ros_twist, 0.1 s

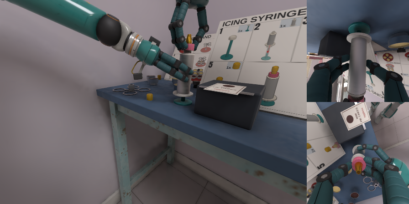R 574 18 172, 0 1 -100, -64 77 1, 24, tips 0 -20 145, 12 21 146, -12 20 146. L 571 25 92, 22 -85 -48, 97 26 0, 34, tips 0 26 145, 12 -26 146, -12 -25 146. Base. Camera 186 22 134, 92 23 -33, 24 -97 0

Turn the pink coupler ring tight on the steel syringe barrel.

right_twist: {linear: {x: 0.000, y: 0.000, z: 0.000}, angular: {x: 0.01, y: 0.01, z: -1.67}}
right_gripper: {position: 0.009}
right_thumb: {thumb_x: 0.000, thumb_y: -0.009, thumb_z: 0.010}
right_index: {index_x: 0.000, index_y: 0.000, index_z: 0.000}
right_middle: {middle_x: 0.000, middle_y: 0.000, middle_z: 0.000}
left_twist: {linear: {x: 0.000, y: 0.000, z: 0.000}, angular: {x: 0.00, y: 0.00, z: 0.00}}
left_gripper: {position: 0.020}
left_thumb: {thumb_x: 0.000, thumb_y: 0.000, thumb_z: 0.000}
left_index: {index_x: 0.000, index_y: 0.000, index_z: 0.000}
left_middle: {middle_x: 0.000, middle_y: 0.000, middle_z: 0.000}
cmd_vel: {linear: {x: 0.000, y: 0.000}, angular: {z: 0.00}}
